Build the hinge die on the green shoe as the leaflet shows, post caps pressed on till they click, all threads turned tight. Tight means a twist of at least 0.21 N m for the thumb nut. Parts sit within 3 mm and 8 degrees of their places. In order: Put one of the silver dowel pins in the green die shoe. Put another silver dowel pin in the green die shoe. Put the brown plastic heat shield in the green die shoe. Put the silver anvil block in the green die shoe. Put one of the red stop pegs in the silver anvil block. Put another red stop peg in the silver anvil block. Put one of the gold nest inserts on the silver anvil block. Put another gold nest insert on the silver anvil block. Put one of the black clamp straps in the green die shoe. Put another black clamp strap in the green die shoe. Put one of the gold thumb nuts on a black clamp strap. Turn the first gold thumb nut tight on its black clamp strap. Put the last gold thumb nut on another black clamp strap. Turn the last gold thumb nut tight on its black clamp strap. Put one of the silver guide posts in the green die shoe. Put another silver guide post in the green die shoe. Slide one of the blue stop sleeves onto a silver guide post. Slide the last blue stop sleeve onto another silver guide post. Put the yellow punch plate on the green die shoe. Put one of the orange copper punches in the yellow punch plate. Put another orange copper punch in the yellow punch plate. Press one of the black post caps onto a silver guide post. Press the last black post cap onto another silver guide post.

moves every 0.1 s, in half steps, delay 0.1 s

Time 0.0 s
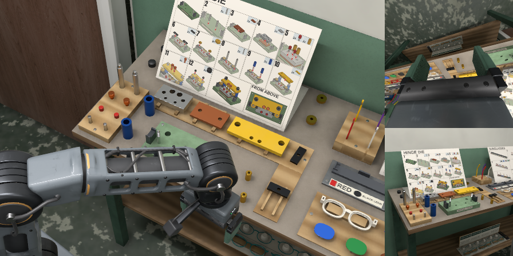C552 R510744377499600500420500560094e428682360

hold
B501500495
B504500483
B509500467
B512499452
R501500498 B515499440
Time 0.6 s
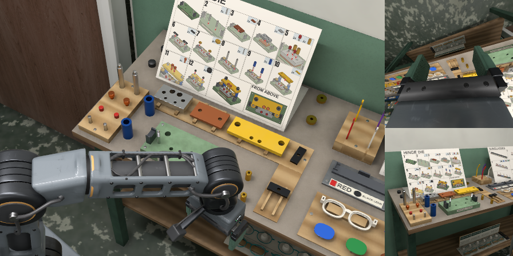C552 R514744373499600500424500565094e430682360

B517499433
B518499432
B517499434
B515499440
B513499450
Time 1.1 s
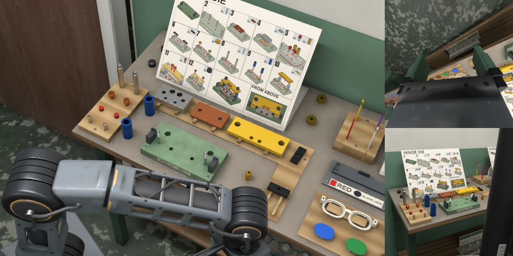C552 R523744352499600500443500582094e439682361

R500500500 B510500464
B506500480
B504500498
R500500502 B512500516
B526501534
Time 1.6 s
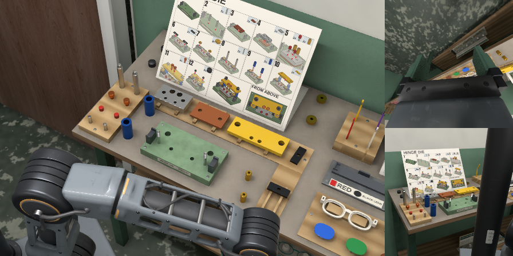C552 R526744345499600500450500587094e444682361

B538502550
R501500504 B546502560
B550503563
B549503562
R500500500 B543502554
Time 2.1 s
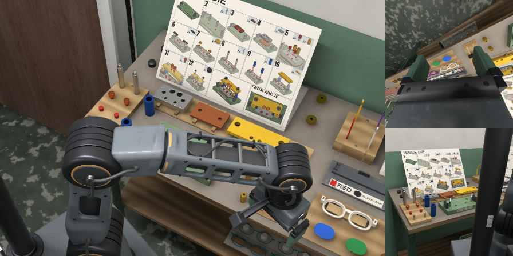C552 R545744381499600500433500575094e459682377

B534501540
B520501524
hold
R498498495
hold
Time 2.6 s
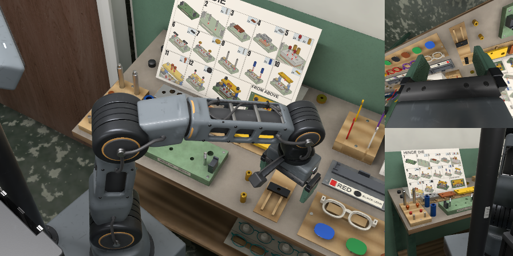C552 R552744401499600499426500567094e469682391

hold
hold
E501501
E510514
E528540
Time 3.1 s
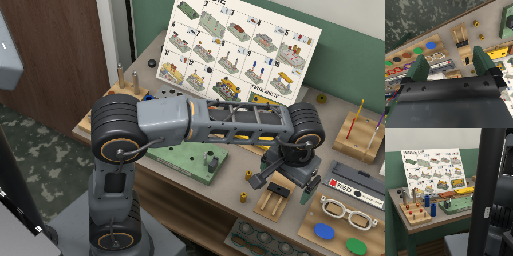C552 R552744400499600500426500567094e469682390

E547567
E555578
E546566
hold
hold
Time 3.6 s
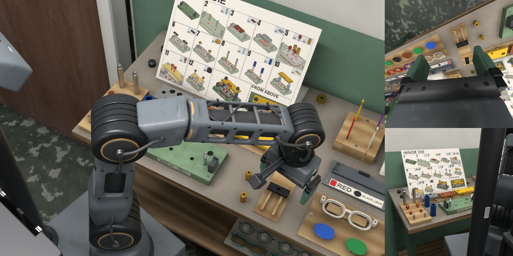C552 R552744400499600500426500567094e468682390

hold
hold
hold
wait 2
R489486507500500500460
R477474515500500500460
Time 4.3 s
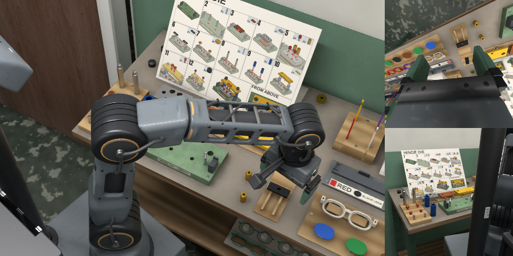C552 R552744400499600500426500567094e468682390

R454474530500500500460
R437482541
R422490552500502500460
R413498557502502501460
R410504561502500501460
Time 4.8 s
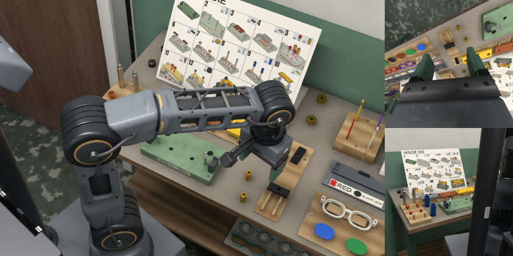C552 R536738411500600499427500568065e456681388

R410508561502500501462
R410512561
R409514559
R410516558502502501500
R412518559
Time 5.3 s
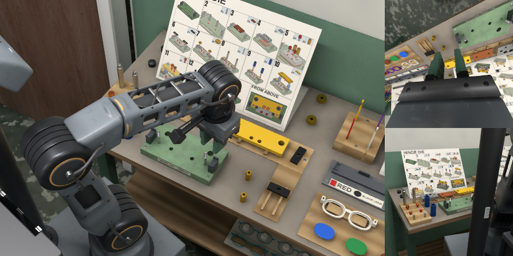C552 R511741427500600499427500568023e443684378

R410520561
R410522561
R412524559500502503500
R413526557
R412528559
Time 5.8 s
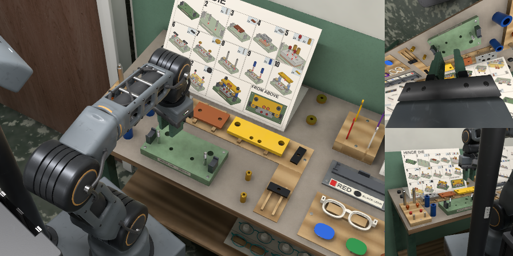C552 R487747442500600499428501569023e447685368

R412532559
R413534560
R414536559
R416540557503502503500
R417546556
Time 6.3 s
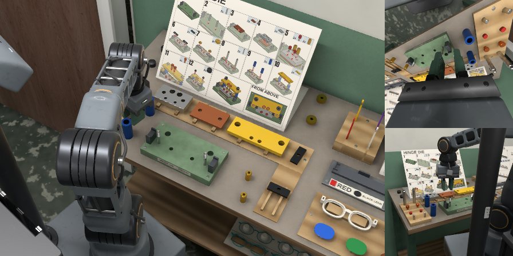C552 R463756458500600499428501569023e457683375

R419552553
R424558551
R441558539500502503500
R457556529
R477546518
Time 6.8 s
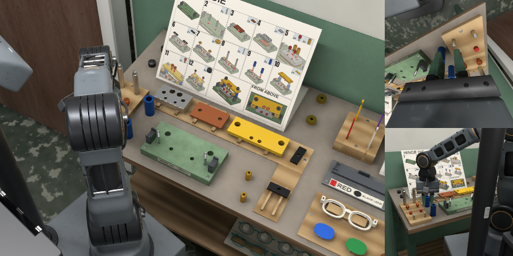C552 R444771470500600499429500570023e458682394

R489534509
R497518503
hold
hold
hold
R504512501
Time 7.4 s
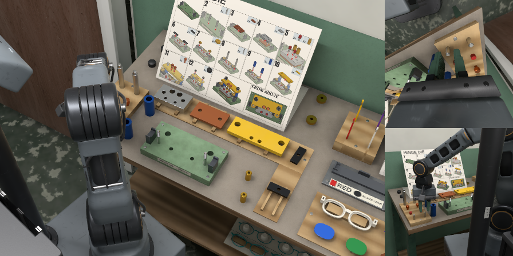C552 R442777471499600500429499570023e456682400

R507524501
R506534499
R503534500
R502524501
R500512500
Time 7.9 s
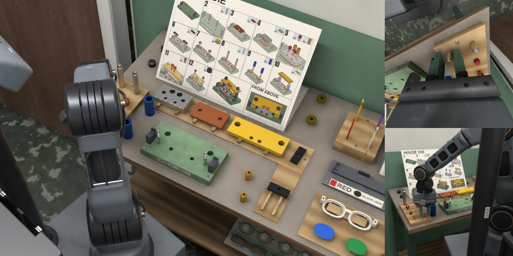C552 R443783471499600500429499570023e456683404

hold
R500500500
R500500500500500500477
hold
hold
hold
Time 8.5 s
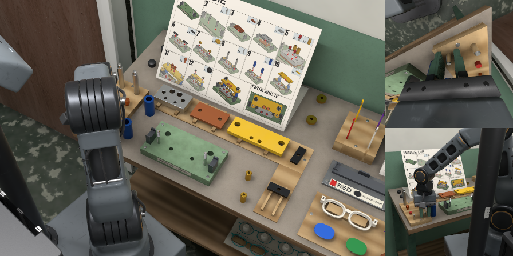C552 R443785471499600500429499570021e456683405

hold
hold
hold
hold
R500480500
R503458500
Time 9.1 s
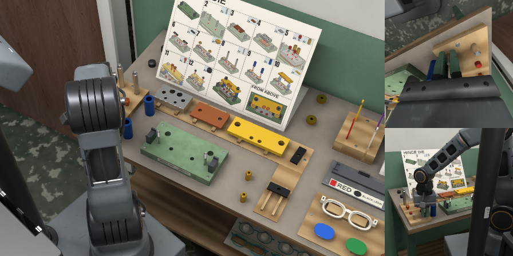C552 R443785471499600500429499570008e456683405

R514438496
R527426489
R549424479
R571432471
R588446467
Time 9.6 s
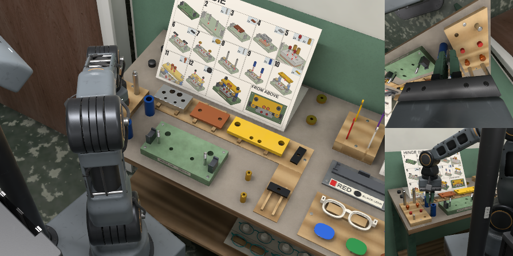C552 R451766468498600500429499570008e458682393

R595460462
R599480460
R600500461
R592532465
R578558469
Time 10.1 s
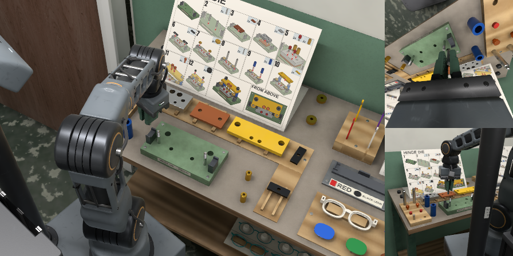C552 R477760458498600500429498570008e457682381

R552570478
R530568489
R514556496
R504538498
R501518498
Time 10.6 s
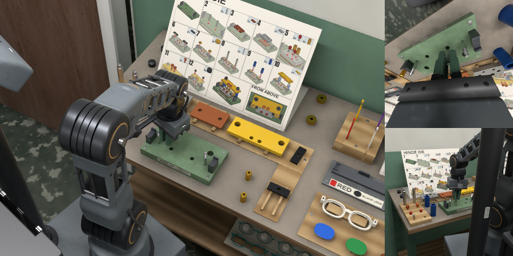C552 R487777454498600500429499570008e458681388

hold
hold
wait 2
R504502498
R504504498
R503506500
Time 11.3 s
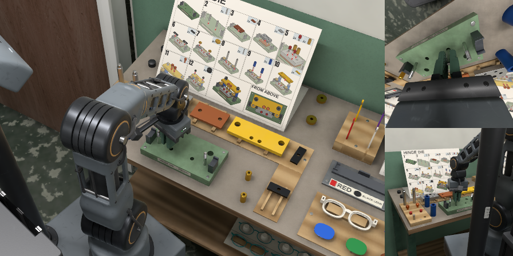C552 R488778454498600500429499570008e459681389

R500508500
R500510500
R500510500
R500510500
R500510500
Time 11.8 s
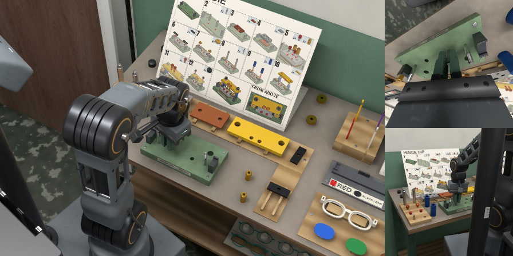C552 R488781454499600500429499570008e460681391

R500510500
R500508500
R500508500
R500510500
R500510500
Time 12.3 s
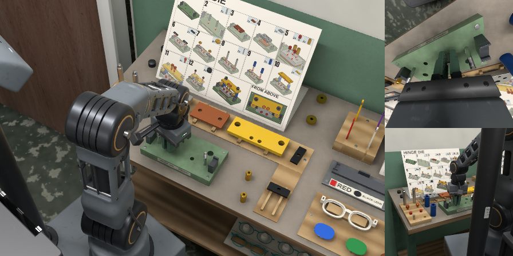C552 R488783454498600500429499570008e460682393

R500508500
hold
hold
R500500500
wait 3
R500500500500500500510
R500500500500500500508
hold
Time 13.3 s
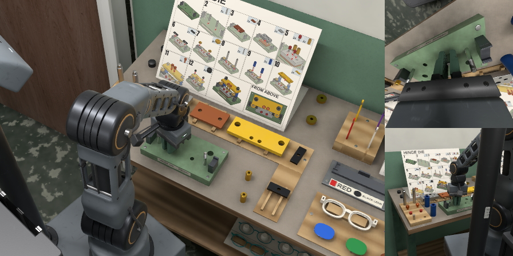C552 R488784454499600500429499570008e461682393

hold
hold
hold
R500494500
R500478500
R500456500
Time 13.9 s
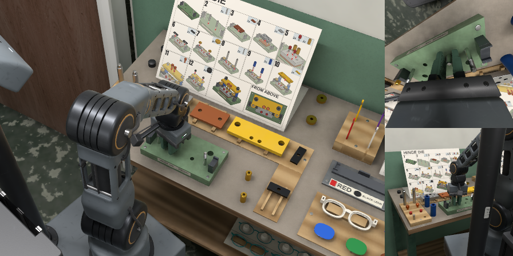C552 R488784454499600500429499570016e461682393

R497434500
R490420502
R479410509
R463410516498500499506
R443422525
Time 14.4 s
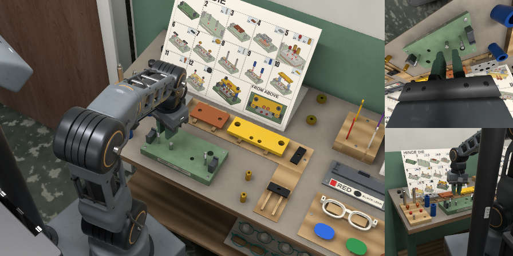C552 R486765455499600500429499570016e456682383

R425442534
R411470538
R404494540
R404514540500498503500
R406528541
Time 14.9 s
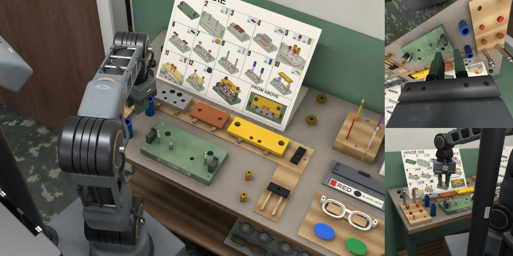C552 R465752463500600499429501570022e458682382

R407540540
R411550538
R418560536
R426564532
R441562524
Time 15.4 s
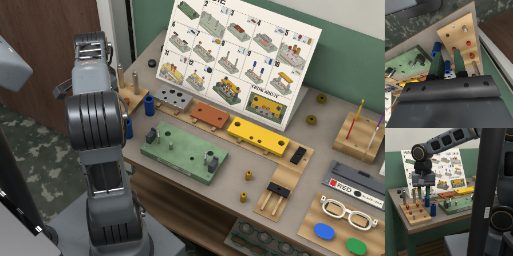C552 R441764473500600499428500570022e457682397

R460554516
R478542510
R489528504
R496514499
hold
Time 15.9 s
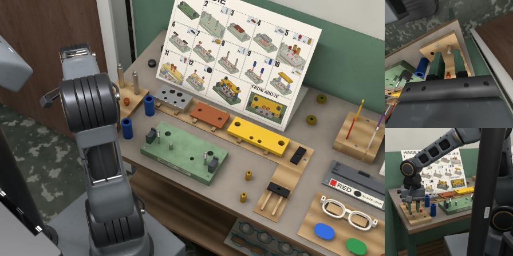C552 R431776477499600499428500570022e453684407

hold
R503514503
R506528505
R503536505
R500534500
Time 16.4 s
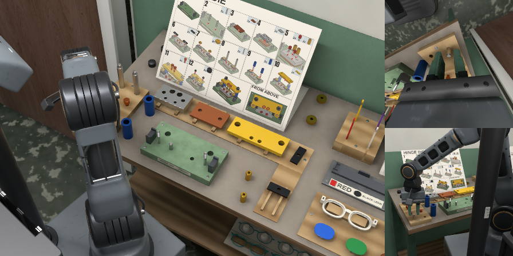C552 R432780478499600500428500570022e453684409

R500524500
R500512500
hold
hold
R500500500500500500477
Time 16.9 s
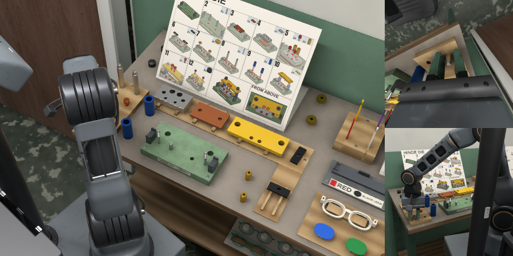C552 R432785478499600500428500570022e452685412

hold
hold
hold
hold
hold
hold
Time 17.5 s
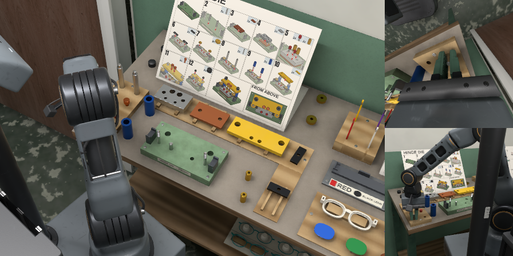C552 R432785478499600500428500570009e452685412

hold
R500480500
R503458500
R512438495
R529430488
R555434475
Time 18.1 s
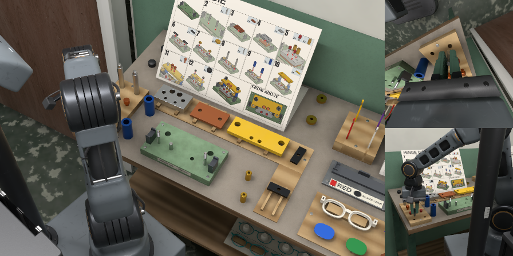C552 R434775477499600500428499570008e453684407

R576444465
R589458459
R594470456
R597482456
R598488454
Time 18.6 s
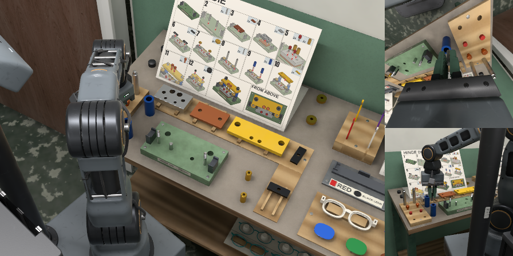C552 R456763467498600500428499570008e459681390

R598496454
R601504454
R600512456
R598520454
R596530457
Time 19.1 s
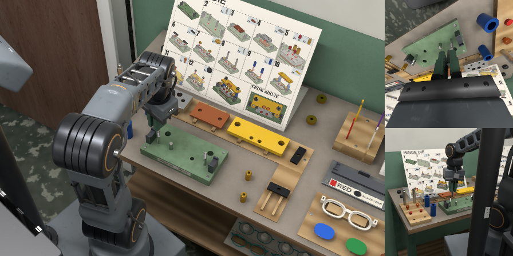C552 R482763455498600500428499570008e456682381

R589542459
R571550468498500496500
R548552477
R526544488
R512534495
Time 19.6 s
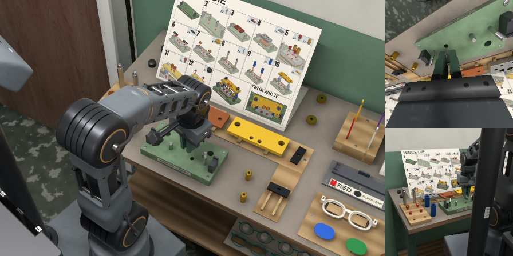C552 R501775447499600499428500570008e458681388

R504518498
hold
R500500500
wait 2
R498502499
R500502497
R500504497
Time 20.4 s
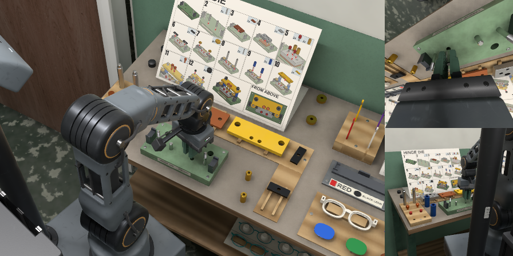C552 R502778446500600499428500570008e459681390

R500508500
R500510500
R500510500
R500510500
R500510500
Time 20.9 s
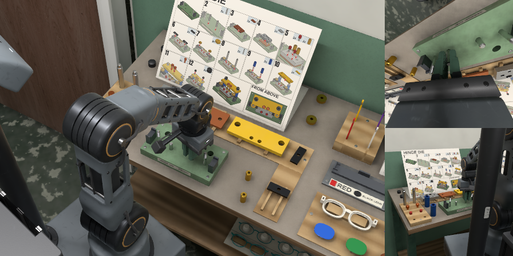C552 R502780446500600499428500570008e460681391

R500508500
R500508500
R500510500
R500510500
R500508500
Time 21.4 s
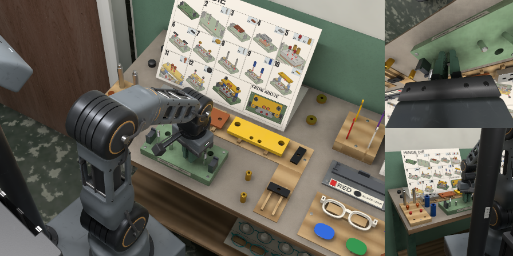C552 R502783446500600499428500570008e461682392

R500508500
R500506500
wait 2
R500502500500500500510
R500502500500500500508
hold
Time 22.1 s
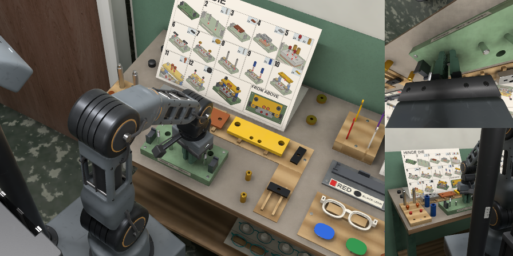C552 R502784446500600499428500570008e462682393

hold
hold
hold
R500490500
R500472500
